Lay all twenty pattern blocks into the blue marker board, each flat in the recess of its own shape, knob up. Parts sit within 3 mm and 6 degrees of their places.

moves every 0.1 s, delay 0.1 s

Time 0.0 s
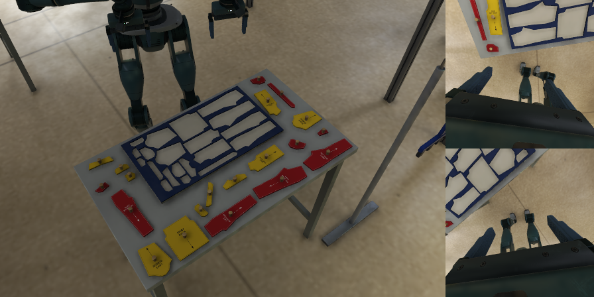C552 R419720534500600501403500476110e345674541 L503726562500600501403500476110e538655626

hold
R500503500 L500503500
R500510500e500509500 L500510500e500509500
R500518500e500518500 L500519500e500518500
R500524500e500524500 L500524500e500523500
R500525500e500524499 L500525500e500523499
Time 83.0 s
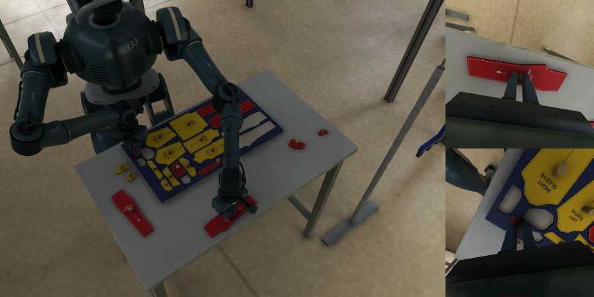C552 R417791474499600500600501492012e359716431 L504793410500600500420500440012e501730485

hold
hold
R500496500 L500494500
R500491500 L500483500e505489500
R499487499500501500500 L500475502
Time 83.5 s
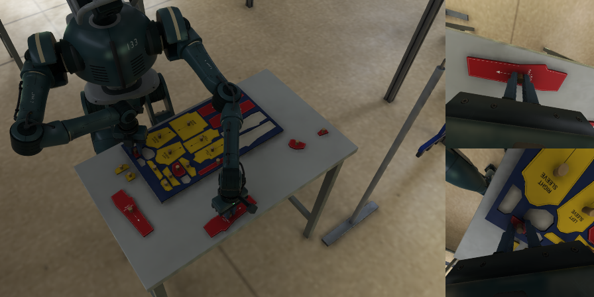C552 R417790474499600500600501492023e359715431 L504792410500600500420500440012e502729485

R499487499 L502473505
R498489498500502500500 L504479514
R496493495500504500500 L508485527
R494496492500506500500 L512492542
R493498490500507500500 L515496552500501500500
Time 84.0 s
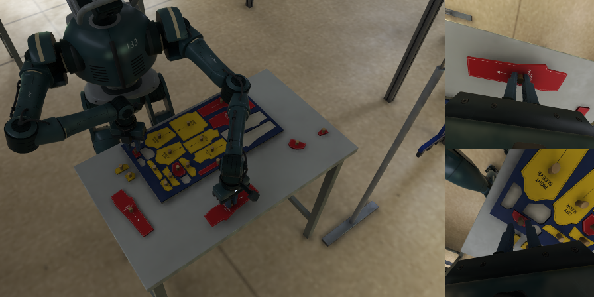C552 R416785473500600500599501488023e355712431 L506781419500600500420500440012e515726496

R492499489500507500500 L516499559
R492500489500508500500 L516500562e535497558
R492500488500508500500 L517500563501501501500
R491500488500508500500 L517500562
R491500488500508500500 L517501562
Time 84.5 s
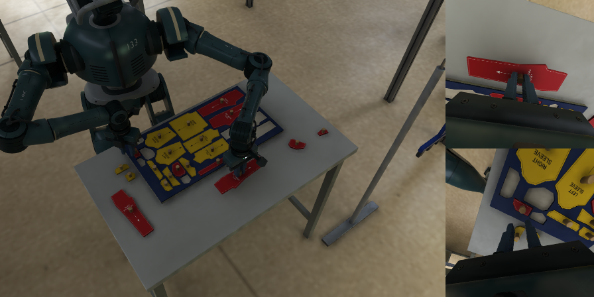C552 R412784467500600501597500474023e347712431 L514780450500600500419500441012e532725526

R491500489500508500500 L517501562501501500500
R492501488500508500500e486497501 L517500562
R492502488500508500500e487496501 L517500561
R492502490500508500500 L515502555500501501500
R493503491500507500500 L513504548
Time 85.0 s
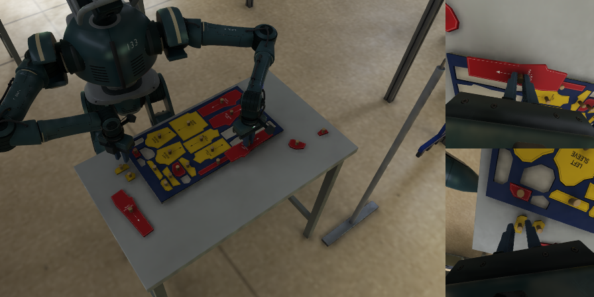C552 R408785461500600501592500460023e340711431 L523780482500600500418500442012e535717558

R495503494500505500500 L510506535
R498502496 L506506519
R499503498 L502507509
R500505499 L501507503
R500505500 L500506501
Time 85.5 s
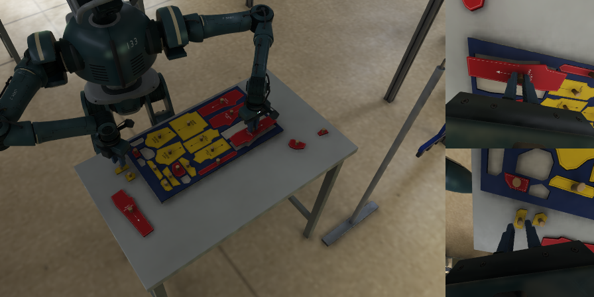C552 R406787458500600501589500455023e338712432 L526783495499600500418499443012e533713568

R500503500
hold
hold
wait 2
R500506500 L501505500501501500500
R501511500 L501510501501502500500
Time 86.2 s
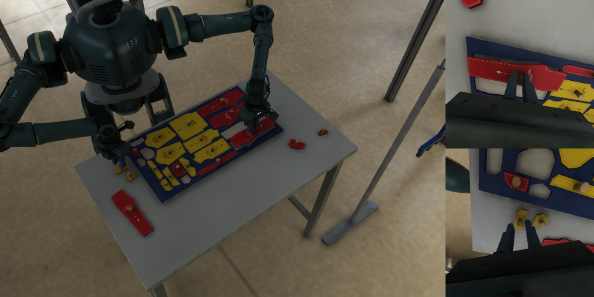C552 R406788458500600501589500455023e338713432 L526785495499600501418499443012e533714567

R501513501 L501512502
R500511500 L500510501
R500507500 L500508500
R500504500500500500477 L500506500
R500502500 L500504500
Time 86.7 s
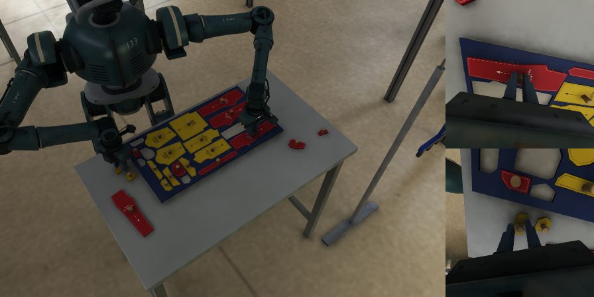C552 R406793458500600501589500455018e339716432 L526790495499600501417500444012e533715567

L500503500
hold
hold
L500501500500500500512
hold
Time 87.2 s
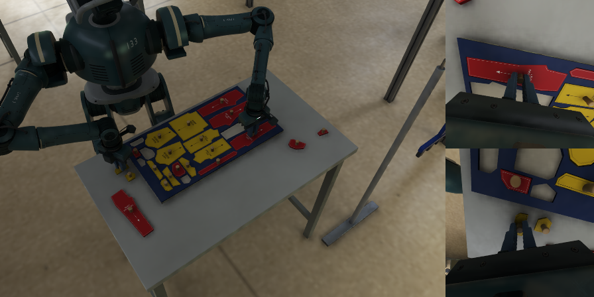C552 R406793458500600501589500455012e339716432 L526791495499600501417500444013e533715567

hold
hold
R500498500 L500498500
R500489500 L500493500
R500479500 L500487500
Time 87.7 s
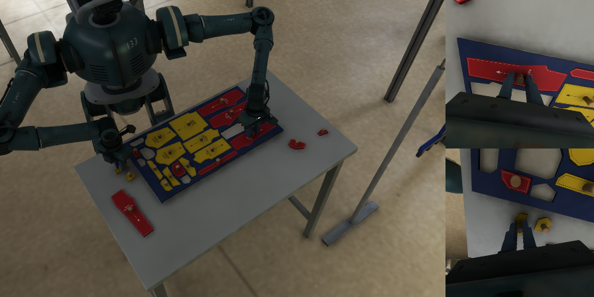C552 R406792458500600501589500455012e339715432 L526790495499600501417500444024e533714567

R500475501500498500500 L502484500
R501477502500494501500 L505485500
R503483506500483500500 L513489501
R504489509500472500500e506489499 L522494502
R504494513500462500500 L530497502
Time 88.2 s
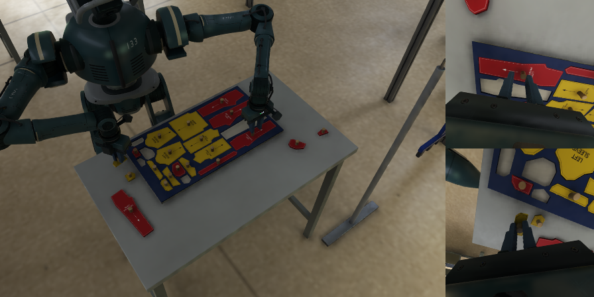C552 R407781460500600501597500477012e339709432 L531784496499600501417500444024e533713569

R505497515500455500500 L535498503
R506499516500451500500 L538499503
R506500516500450500500 L538500503
R506501516500450500500e516496499 L539501503
R506500516500450500500e515495499 L538500503
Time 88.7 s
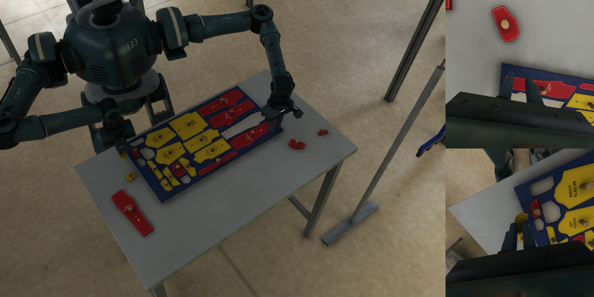C552 R409781469500600501581500559012e347707431 L551783497499600501417500444024e533714568

R506500516501450500500e516496500 L538500503
R506500516501450500500 L539500503
R506500515500450500500 L539500503
R506500516500450500500 L539500503
R506500516500450500500 L538500503
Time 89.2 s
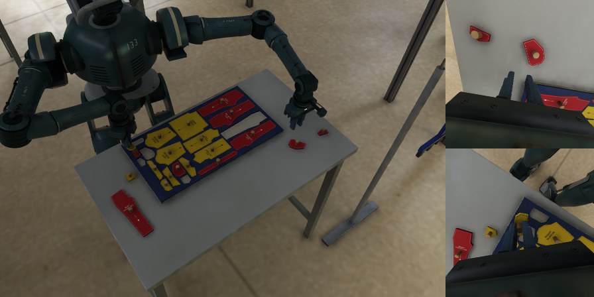C552 R413781477499600501503499600012e356706431 L572783499499600501417499444024e534717562

R506500516500450500500e519496502 L538500503
R506501516500450500500e520496503 L538500503
R506502515500451500500e519497503 L538501503500500499500e502504474
R505504513501458500500 L533504502
R504505510501466500500 L527506501
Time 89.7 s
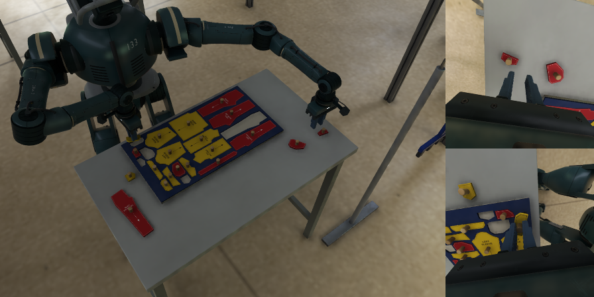C552 R416781485499600501425499567012e366705433 L591784500499600501417500444024e535720549

R502505507500478500500 L516507501
R501503504500488500500 L509505501
R500504502500495500500 L504505501
R500506500 L501506500
L500505500
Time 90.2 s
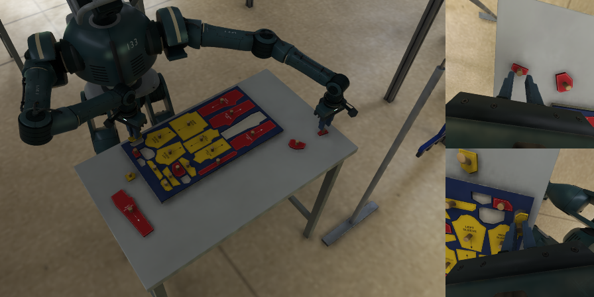C552 R416784487499600501412499548012e369707433 L596787501500600501417500444024e535722544

L500502500
R500500500
hold
hold
R500506500 L500506500
R501511500 L500511501
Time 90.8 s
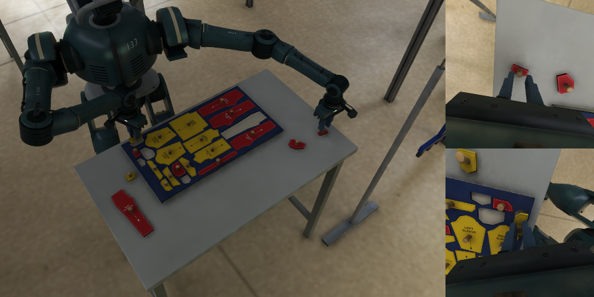C552 R416785487499600501413499548012e369707433 L596788501500600501417500444024e535722543

R501512500 L500513501
R501509500 L501510500
R500507500 L500507500
R500506500 L500504500500500500476
R500505500 L500502500
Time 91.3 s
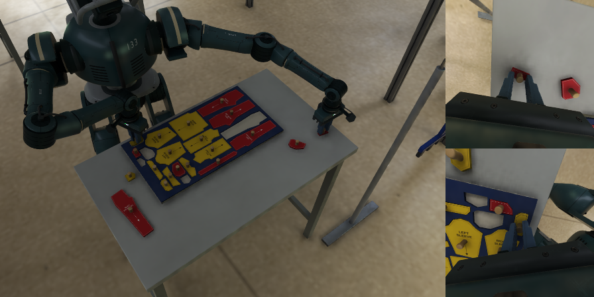C552 R416790487499600501413498548012e370711433 L596793501500600501417500444020e535724542

R500504500
hold
hold
R500500500
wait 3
R500500500500500500511
hold
hold
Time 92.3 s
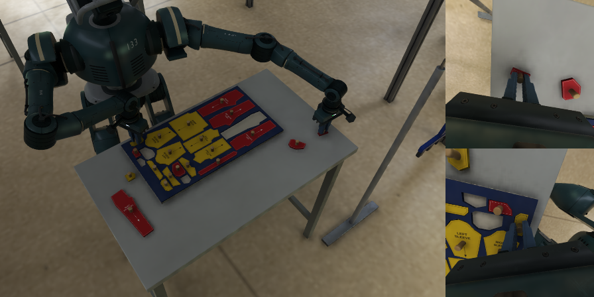C552 R416791487499600501413499548020e370711433 L596793501500600501417500444013e535724542

hold
hold
R500495500 L500491500
R500489500 L500480500
R499485499 L497473500
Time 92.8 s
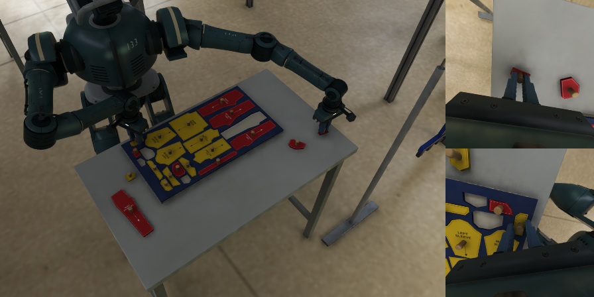C552 R417789487499600501413499548023e369710433 L596789501500600501417500444013e535723543

R497485498 L493474499500501500500
R494489495 L481480496500505500500
R490492491 L467487492499508500500
R485496487 L452494490500511500500
R482498484 L441497488500513501500
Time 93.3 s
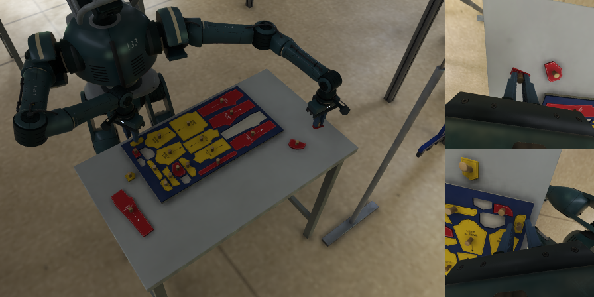C552 R412783483499600501413499548023e362706432 L583780498501600500412501453013e535718556

R480499483 L436499487500514501500
R480499482 L434500486500515501500
R480499482 L434501486500515501500
R480500482 L433501486500515501500
R480500482 L433501486500515501500
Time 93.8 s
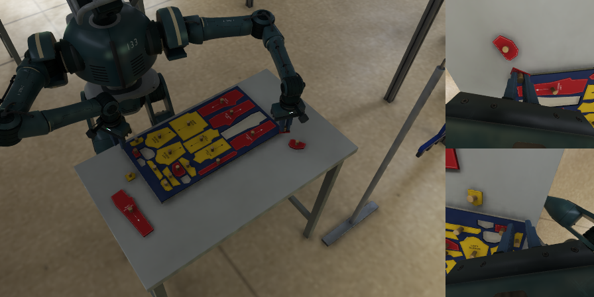C552 R402783474499600501413499549023e345705431 L549780491501600500402501478013e534716564

R480499482e468494505 L433501486500515501500
R480499482 L434501485500515501500
R481499483 L435500486500514501500e503507478
R480500482 L434500486500515501500e503509473
R480500482 L435500486500515500500e502510465
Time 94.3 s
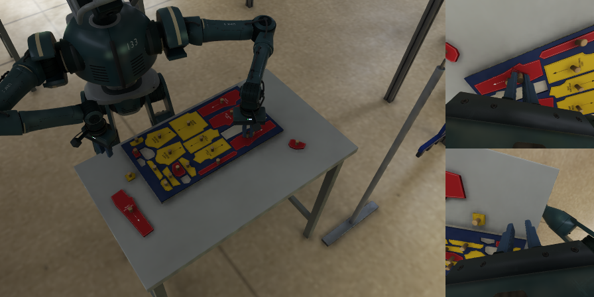C552 R392782465499600501413499548023e327703435 L514780484500600500400500505013e535719555

R480500483 L434501486500515500500e500514458
R480499482 L434500486500514500500
R480499482 L434500486500514501500
R480500482 L435500486500515501500
R480500482 L435500486501515501500
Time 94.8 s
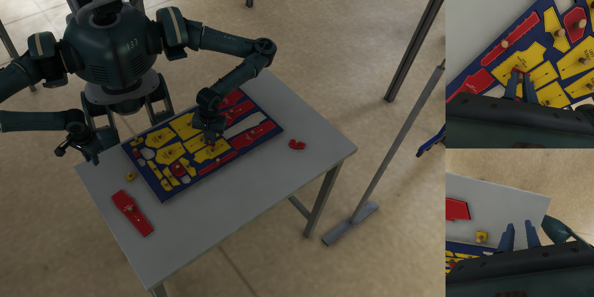C552 R381782455499600501412499548023e312703442 L480780477500600501405500531013e532727530

R480499482 L435500486500515500500
R479499482 L435500485500515500500e467512437
R479499482 L434500486500515500500e462509440
R480500483 L435500486500514501500e456507445
R481500483 L436501486500514501500
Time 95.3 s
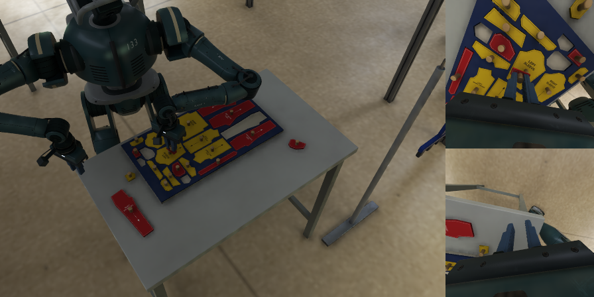C552 R371782446499600501413499548023e299705450 L445780469500600501417500555013e514734497

R483503485 L444502488500513500500
R486506487 L452504490499511500500
R490506491 L468506494499507501500
R495504495 L483506496500504501500
L494506498
